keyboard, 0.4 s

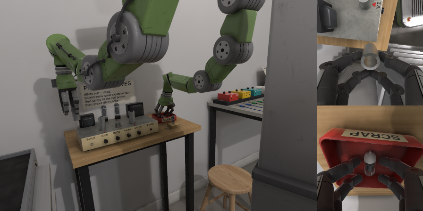R 13 340 1132, -18 94 29, -85 0 -52, 32, tips 18 -24 146, 18 24 146, -18 23 146, -18 -23 146. L -370 179 724, 0 100 0, 59 0 -81, 24, tips 19 20 146, 18 -20 146, -18 -6 146, -18 5 145. Base. Camera 366, -1 23 97, 100 5 0

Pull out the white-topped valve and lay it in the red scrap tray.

R> r32 s1 x1 L> x15
